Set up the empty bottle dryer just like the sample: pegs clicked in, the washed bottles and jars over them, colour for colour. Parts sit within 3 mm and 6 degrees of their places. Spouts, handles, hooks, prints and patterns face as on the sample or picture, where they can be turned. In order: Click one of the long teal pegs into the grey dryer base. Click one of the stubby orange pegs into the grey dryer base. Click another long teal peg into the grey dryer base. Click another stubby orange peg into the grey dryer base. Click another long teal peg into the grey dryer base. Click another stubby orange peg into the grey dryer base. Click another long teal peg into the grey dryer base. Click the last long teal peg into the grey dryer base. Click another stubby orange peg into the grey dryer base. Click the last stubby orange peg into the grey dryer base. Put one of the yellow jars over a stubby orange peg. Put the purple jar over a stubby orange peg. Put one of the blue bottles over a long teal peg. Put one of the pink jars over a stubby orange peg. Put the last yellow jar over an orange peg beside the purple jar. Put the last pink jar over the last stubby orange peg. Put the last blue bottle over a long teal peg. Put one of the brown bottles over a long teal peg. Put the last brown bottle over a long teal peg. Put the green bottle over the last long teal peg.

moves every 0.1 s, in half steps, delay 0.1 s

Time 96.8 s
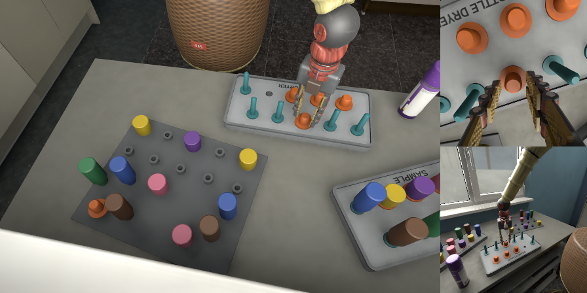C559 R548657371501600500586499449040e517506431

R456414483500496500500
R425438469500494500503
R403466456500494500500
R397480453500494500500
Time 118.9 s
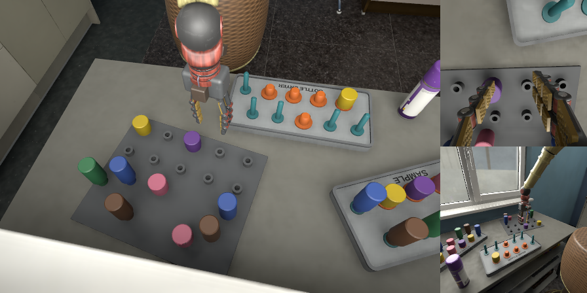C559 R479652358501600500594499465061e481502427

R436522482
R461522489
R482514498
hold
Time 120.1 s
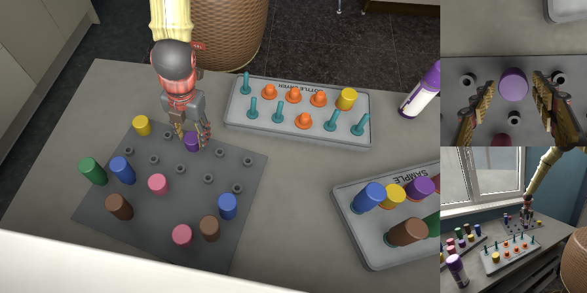C559 R470666355500600500594501466061e476512419

hold
hold
hold
hold
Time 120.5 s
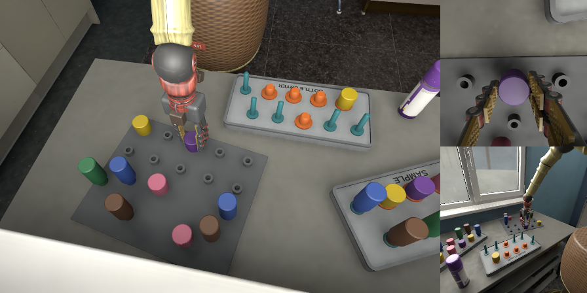C559 R470667355500600500594500466046e476513419

R500470502
R503444504
R524422515
R551420532
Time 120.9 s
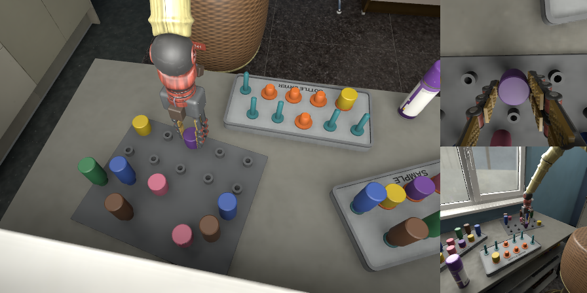C559 R471658356500600500594500466046e478506424

R575426543
R589438549
R592446553502498498500
R594450554
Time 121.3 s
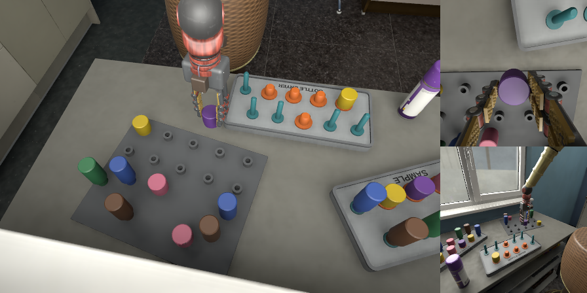C559 R488645365499600499594501466046e486496435

R596462554
R600478556500498498500
R604490559
R606494559
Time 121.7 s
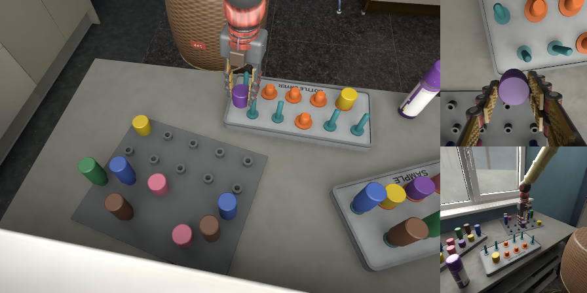C559 R509640376499600499594500467046e495491444

R606498559502498498500
R604500559
R602510559
R600518556500498498500
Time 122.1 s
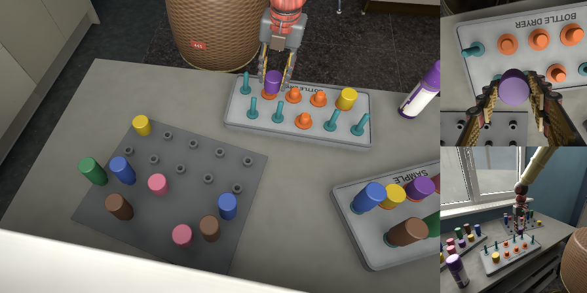C559 R530641387499600500595501468046e504490449

R587532549
R568542540
R538546523
R513538510
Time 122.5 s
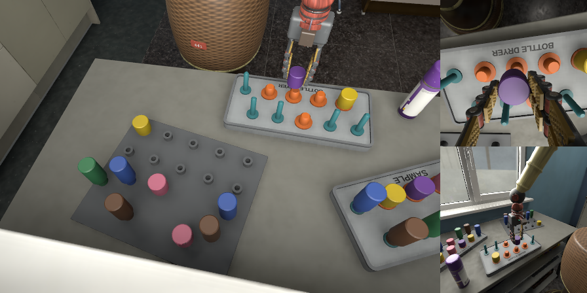C559 R545648394499600499595501469046e513494448

R500524504
hold
hold
hold
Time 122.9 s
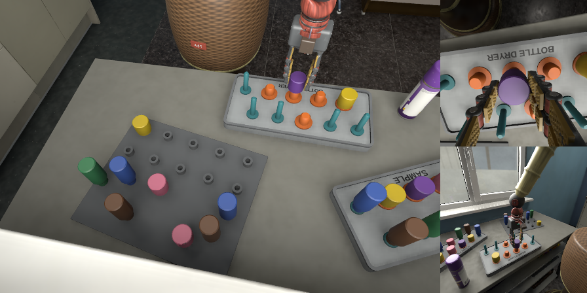C559 R545652395500600500595500469046e514496447

R500514502
R500532502
R500540502
R500532500
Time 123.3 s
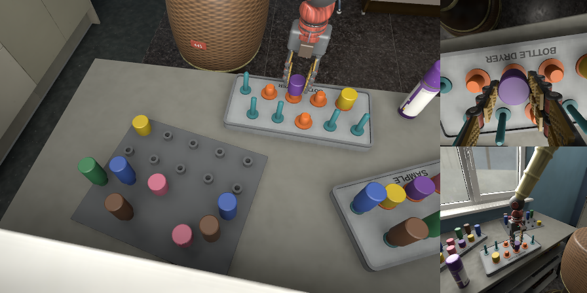C559 R545657395499600500595500469046e516499443

R500522502
R498514504500500500512
hold
hold
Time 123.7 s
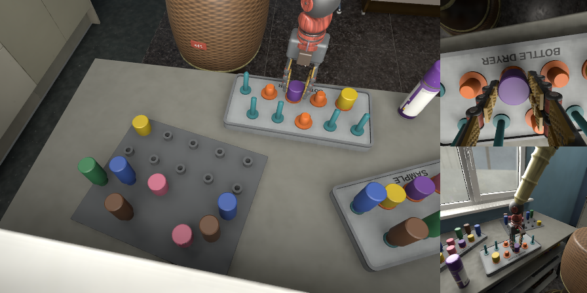C559 R545661395499600500595501469047e517501441

hold
hold
hold
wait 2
R500470504
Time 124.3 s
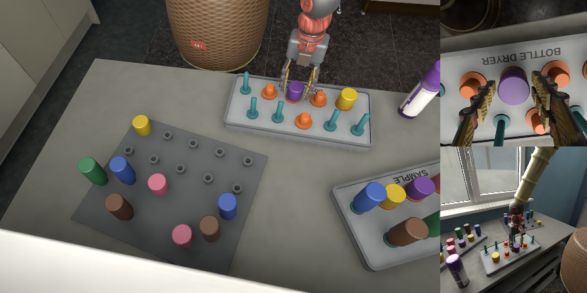C559 R545661395499600500595501469058e517501441

R496444500
R485422478
R470424452
R457440422500498500500
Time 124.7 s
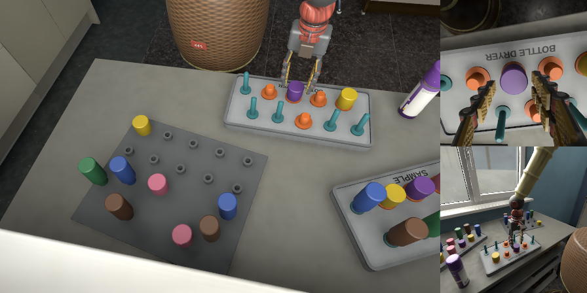C559 R543651392500600500595500469058e512495446

R447464405
R442478398
R442480398
R441480400
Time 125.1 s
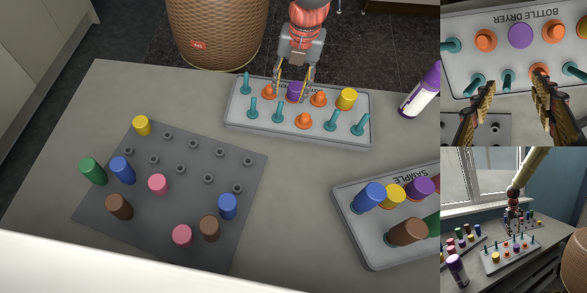C559 R532644372500600501595500470058e506497437

R441480402
R441480400498498500500
R441480400
R442482398
